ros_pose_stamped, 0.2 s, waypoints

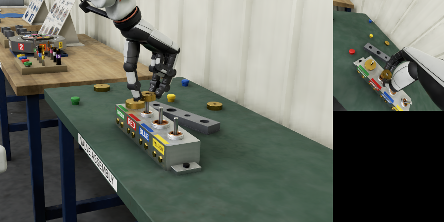R 400 -436 974, 0 1 -100, 100 -8 0, 35, tips 21 38 177, 34 93 178, 9 95 177, -15 61 79, -31 60 72. Base. Camera -371 -1202 1275, 71 64 -31, 68 -73 3
pose: {position: {x: 0.3997, y: -0.4362, z: 0.9737}, orientation: {x: -0.736, y: -0.677, z: -0.001, w: 0.004}}
gripper: {position: 0.0350}
thumb: {thumb_x: 0.0214, thumb_y: 0.0378, thumb_z: 0.1765}
index: {index_x: 0.0335, index_y: 0.0932, index_z: 0.1780}
middle: {middle_x: 0.0087, middle_y: 0.0949, middle_z: 0.1774}
ring: {ring_x: -0.0147, ring_y: 0.0613, ring_z: 0.0794}
little: {little_x: -0.0312, little_y: 0.0596, little_z: 0.0723}
base: {forward: 0.0000, left: 0.0000, turn_left: 0.000}

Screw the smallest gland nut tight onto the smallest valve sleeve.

pose: {position: {x: 0.3992, y: -0.4363, z: 0.9725}, orientation: {x: -0.736, y: -0.677, z: -0.001, w: 0.004}}
gripper: {position: 0.0203}
thumb: {thumb_x: 0.0223, thumb_y: 0.0527, thumb_z: 0.1725}
index: {index_x: 0.0322, index_y: 0.0852, index_z: 0.1760}
middle: {middle_x: 0.0086, middle_y: 0.0882, middle_z: 0.1749}
ring: {ring_x: -0.0150, ring_y: 0.0619, ring_z: 0.0791}
little: {little_x: -0.0303, little_y: 0.0591, little_z: 0.0724}
base: {forward: -0.0001, left: -0.0001, turn_left: 0.000}
